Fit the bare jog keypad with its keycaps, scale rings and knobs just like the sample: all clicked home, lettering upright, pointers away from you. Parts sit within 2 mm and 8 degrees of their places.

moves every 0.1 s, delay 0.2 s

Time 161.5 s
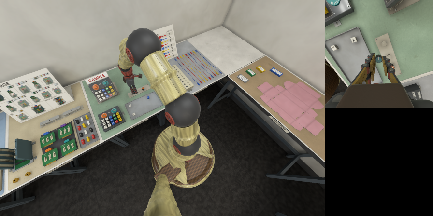C563 R438697384501600500495500600022e486556325

R459499458499535501500
R459499458499535501500
R459499458500535501500
R460499459500534501500
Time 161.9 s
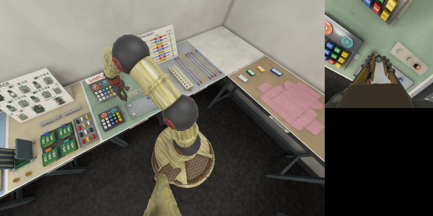C563 R420697366501600500546500589022e478556316

R464500463499531501500
R471502468499526501500
R481504480499518501500
R491505490499509501500
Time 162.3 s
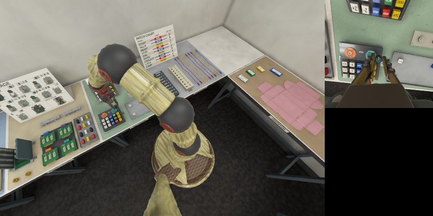C563 R404698351501600500581499559022e470557309

R498503497499504501500
hold
hold
hold
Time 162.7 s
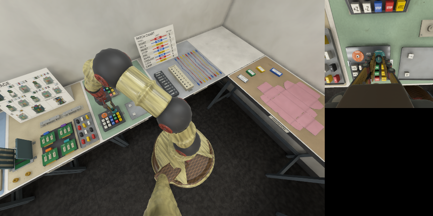C563 R401700348500600499586500551022e468559308

hold
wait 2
R502498501
hold
hold
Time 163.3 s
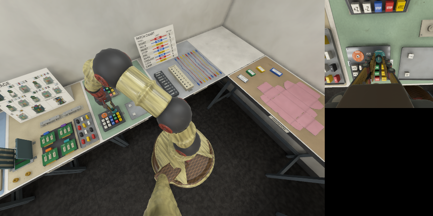C563 R401700348500600499586500552022e468559309

hold
R501501499
R502505499
R502507500
R501507500500500500510
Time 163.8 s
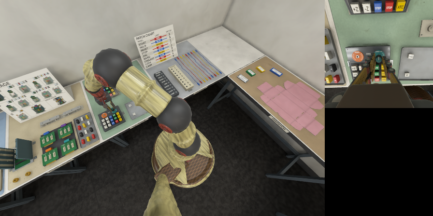C563 R401701348500600499586500552022e467560309

R501504500500500500506
hold
hold
hold
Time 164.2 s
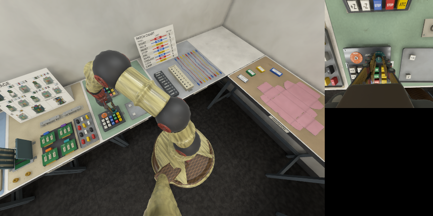C563 R402704348501600499586500552023e466561309

hold
R501497500
R501492500
R501487500
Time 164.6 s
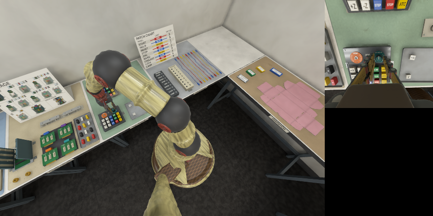C563 R401703348501600499586500552028e466561310

R502490499
R502495499
hold
R501498500500500500472
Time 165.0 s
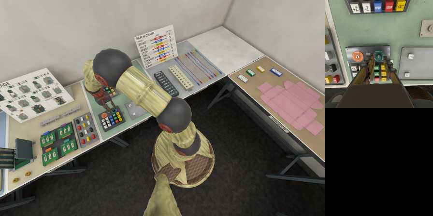C563 R401700348501600499586500552028e467559309

hold
hold
hold
hold
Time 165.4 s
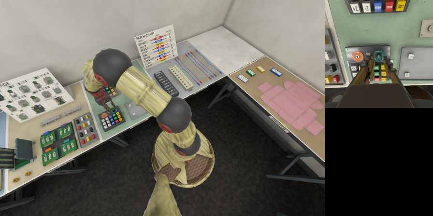C563 R401700348501600499586500552027e468559309

hold
hold
hold
R501500500
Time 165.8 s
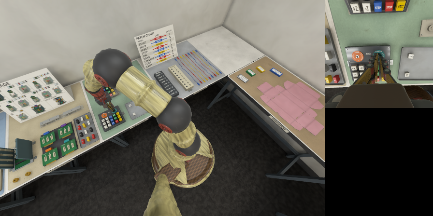C563 R401700348501600499586500552000e468559309

R501505500
R501511500
R502515500
R502515500
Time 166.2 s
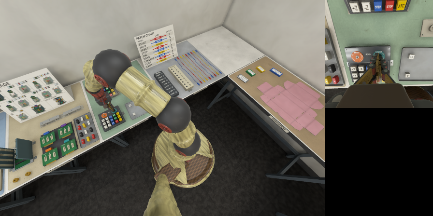C563 R401703348501600499586500552000e466561310

R502516500
hold
hold
R503501500
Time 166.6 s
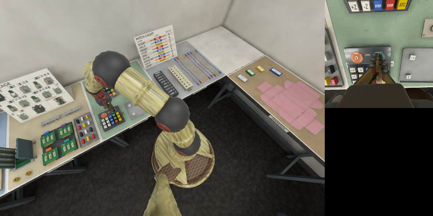C563 R399703349500600499586500552000e463562312

R506489503500500500525
R516483514
R528482525
R538489534
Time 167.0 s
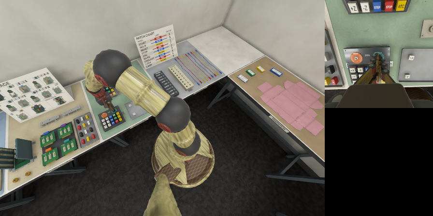C563 R404700351501600499586500552000e470559310

R541495539
R540498542501501500500
R539499542
R540499541
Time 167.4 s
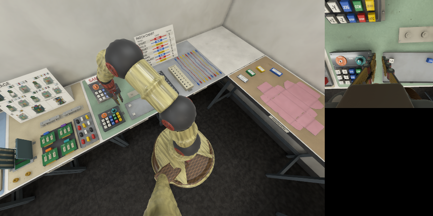C563 R419698367500600499586501551028e477556317

R541498541
R541498542
R541499542500501499500
R541500542
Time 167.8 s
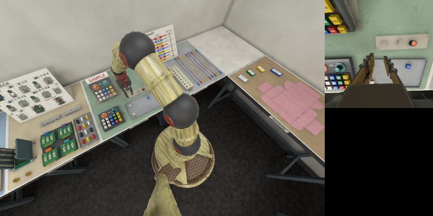C563 R436698385499600499586501551031e486557326

R539502541
R535508535
R528513529
R516515516
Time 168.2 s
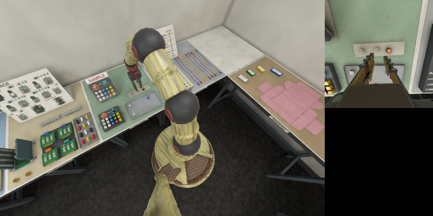C563 R452700402500600498587501550031e492560335

R506512506
R501506499
hold
R500498498501501500500
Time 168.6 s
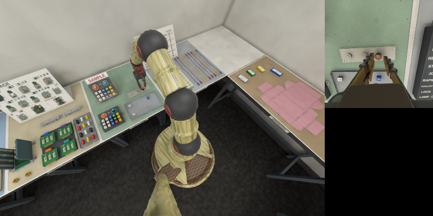C563 R457706407500600499587500550031e493564339

hold
hold
R500499500
hold
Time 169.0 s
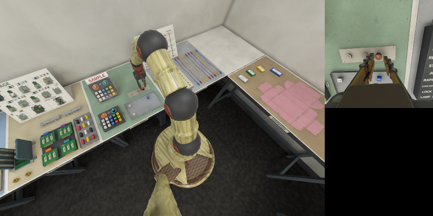C563 R457706407500600499587500549031e493564339

R500501499500499500500
R500506499
R500510499500499500500
R500511499
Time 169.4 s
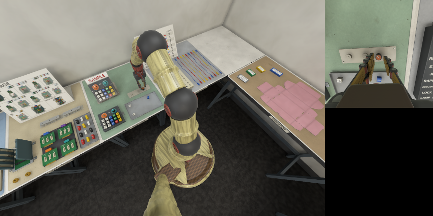C563 R457707407500600499587500550031e493565340

R500508500500500500487
hold
hold
hold
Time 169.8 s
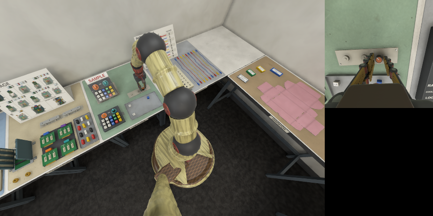C563 R456711407501600499586500550030e492568341

hold
hold
hold
R501498499500500500494
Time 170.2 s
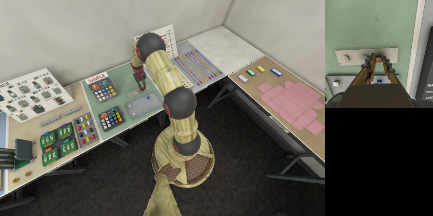C563 R456711407501600499586500550022e492568341

R501495499
R501489499
R498480496501501500500
R493469492501505500500
R483466482500508500500
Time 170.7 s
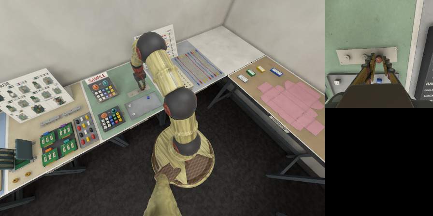C563 R456707406500600500587500550022e493565339

R470472471499509500500
R462483463499510500500
R459493460500510500500
R459497460500510500500
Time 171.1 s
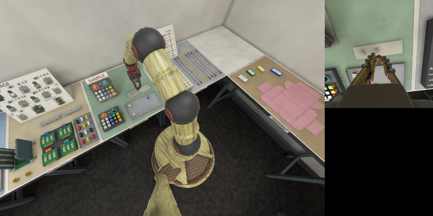C563 R444696396501600500593499538022e489558330

R459498459499510501500
R459498459499511501500
R460499460499511501500
R460498460499510501500
